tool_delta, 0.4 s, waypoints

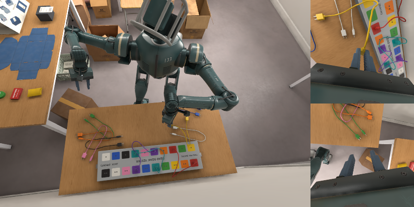R -386 783 443, -19 92 -33, -87 -31 -38, 42. L 122 850 248, 9 96 -28, -50 -20 -84, 11. Base. Camera 1045, 4 91 41, 100 -4 0

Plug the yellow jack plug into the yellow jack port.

R500500500 L594481569503551524489 B500500500
